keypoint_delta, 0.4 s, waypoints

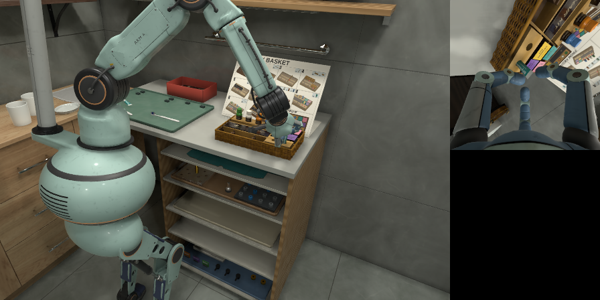R 217 470 942, 31 70 64, 29 -71 64, 27, tips 0 -9 131, 24 14 138, -24 14 138. Base. Camera 1390, 1 50 87, 100 -2 0

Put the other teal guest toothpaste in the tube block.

R390473589468515487472516499t500486501i496497495m505497495 B500500500
